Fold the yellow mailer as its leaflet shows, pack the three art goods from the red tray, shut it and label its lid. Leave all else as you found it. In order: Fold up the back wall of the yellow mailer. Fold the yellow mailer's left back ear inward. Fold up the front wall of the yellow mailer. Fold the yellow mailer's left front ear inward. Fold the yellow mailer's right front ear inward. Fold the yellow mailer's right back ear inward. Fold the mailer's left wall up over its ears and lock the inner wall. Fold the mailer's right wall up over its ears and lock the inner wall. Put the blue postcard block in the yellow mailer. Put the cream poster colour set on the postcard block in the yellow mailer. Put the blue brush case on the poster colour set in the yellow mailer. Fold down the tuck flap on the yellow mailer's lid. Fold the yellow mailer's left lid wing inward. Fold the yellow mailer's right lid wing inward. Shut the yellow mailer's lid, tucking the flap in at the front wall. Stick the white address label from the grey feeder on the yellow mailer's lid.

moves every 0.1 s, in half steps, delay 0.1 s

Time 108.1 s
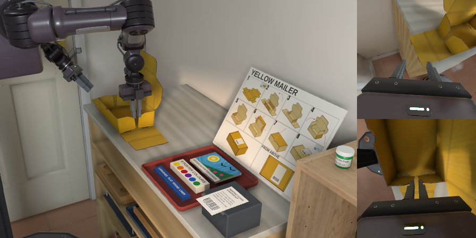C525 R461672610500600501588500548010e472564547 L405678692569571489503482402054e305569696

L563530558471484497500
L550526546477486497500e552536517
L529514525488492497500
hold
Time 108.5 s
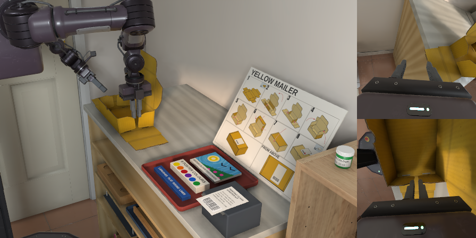C525 R461672610500600501588500548010e472564547 L418684704573566483512462408054e317580701

hold
hold
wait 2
L503498499
hold
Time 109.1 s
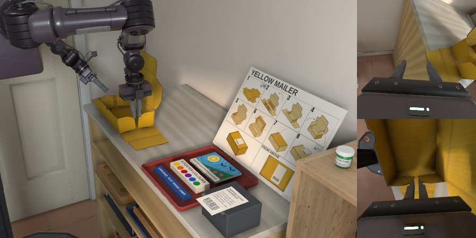C525 R461672610500600501588499548010e472564547 L418684704573566483513462408054e318580701

L503498499
hold
hold
L501500498
L499518491
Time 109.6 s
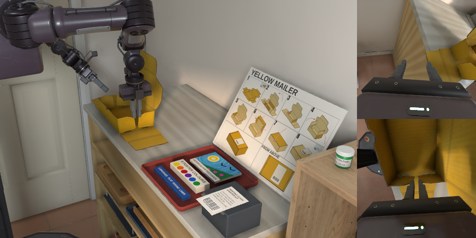C525 R461672611500600501588500548010e472564547 L418684705573566483513462408054e319580701

L498548480
L503554471
L511532468
L514490471
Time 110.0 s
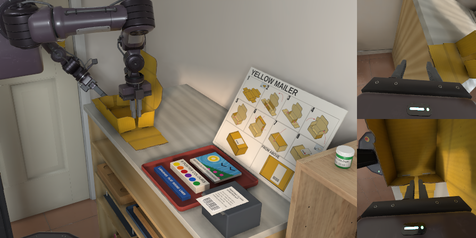C525 R461672611500600501588500548010e472564547 L418693700573566483513462408054e322585702

L509448482
L514424482500500500500
L519420475502498501500
L524422467506496502500
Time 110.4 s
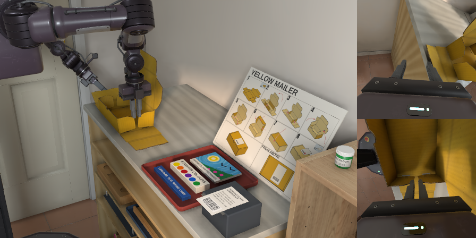C525 R461672611500600501588499548010e472564547 L420682697573567484514463408054e319581701

L529428462509492506500
R500516494500500500503 L533434455514486508500
R500516494500500500503 L536440450521480513500
R500518494497500501497 L538444444524476514500
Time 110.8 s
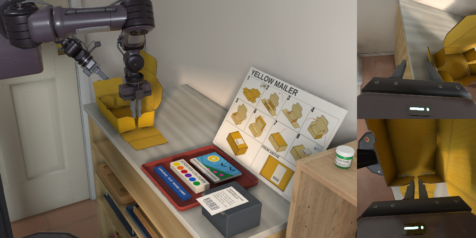C525 R461672611500600501588499548010e472565547 L426668689570571496523472407054e315576701

R500522494 L541448443526476515500
R500518496500500500500 L538458444524478514500
L535470445521480511500e603534516
L535484447517484507500e611534509
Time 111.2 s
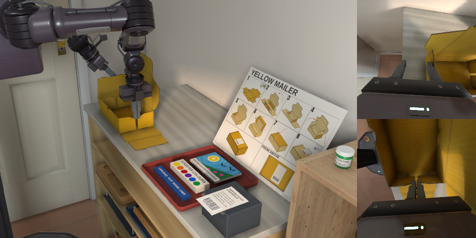C525 R461673610500600501588499548002e472565548 L434658677561577520541491409054e326581703

L534494449513490505500
L531508450507494503500
L528522453504496502500
L522536462
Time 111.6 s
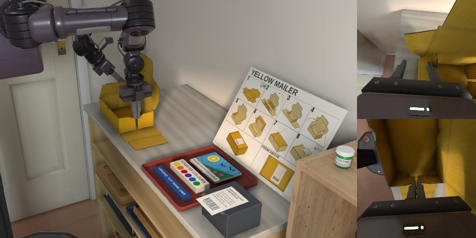C525 R461673610500600501588499547002e472565548 L441659665557576531547500412054e351591702

L516548472
L508554481500500500497e519506495
L504558491
L502560496499502502494
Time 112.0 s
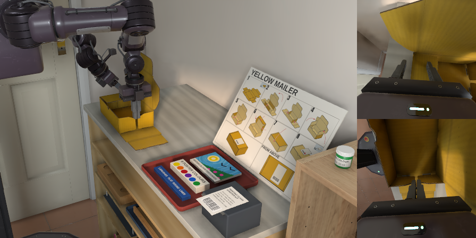C525 R461673611500600501588499548002e472565548 L444669661557576532548501412054e355594701

L499560497
L496546505500500500500
L491524511500500500494
L491508516
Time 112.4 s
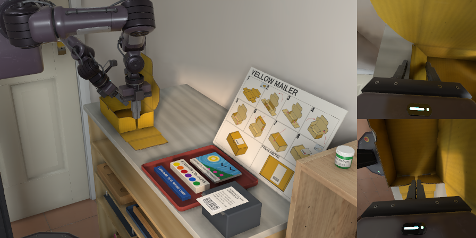C525 R461673611500600501588499548002e472565548 L444679661557576531548500412043e358594700

L494500509500500500494
hold
L499498502502500501494
hold
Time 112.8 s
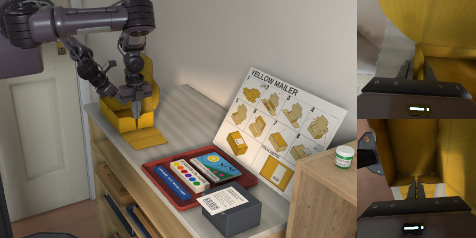C525 R461673611500600501588499548002e472565548 L443680662557576530547499412032e356593701

L498500504500498500494
hold
L498498506502500501494
hold
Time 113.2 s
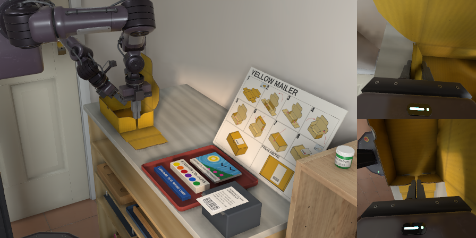C525 R461673610500600501588499548002e472565548 L443680662557576530547499412025e356593701

L498500506502498501494
R497514497
L498502504
L498502504503500503494
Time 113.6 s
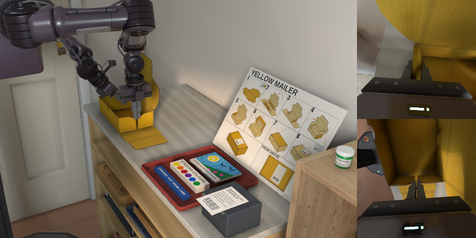C525 R461673610501600501588499548002e472565548 L443680662558576529547498412021e356593701

hold
hold
L500500500504498502494
hold
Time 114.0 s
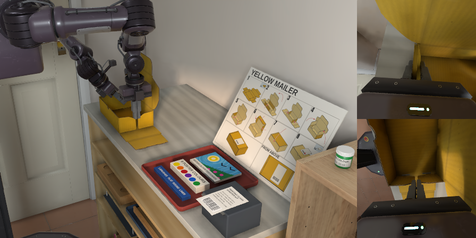C525 R461673611501600501588499548002e472565548 L443680663557577529547498412018e355593701

L500502500504500502500
L500502500504500502494
hold
L501502498
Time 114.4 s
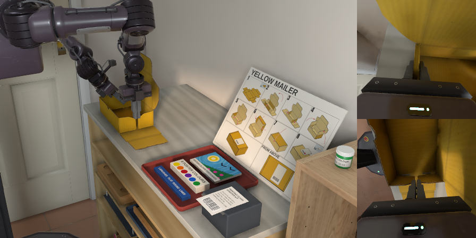C525 R461673611501600501588499548002e472565548 L442679663557576530547499412014e356593701

hold
L501498498502500501495
L501494498e507498499
L502496496501500503497
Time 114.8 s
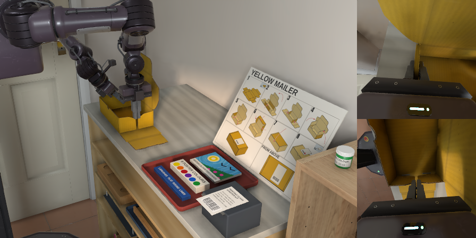C525 R461673611501600501588499548002e472565548 L442679663557576530547499412011e355593701

hold
L502498494500500500497
hold
L503498493500500500497
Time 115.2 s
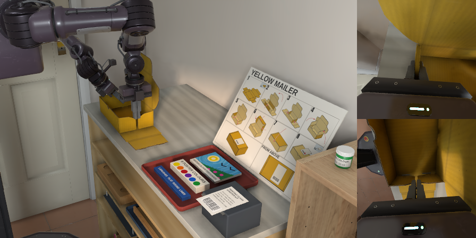C525 R461673610501600501588499548002e472565548 L442679664557577531547500412009e356592701

hold
hold
L502504494
L502512494
L503516493
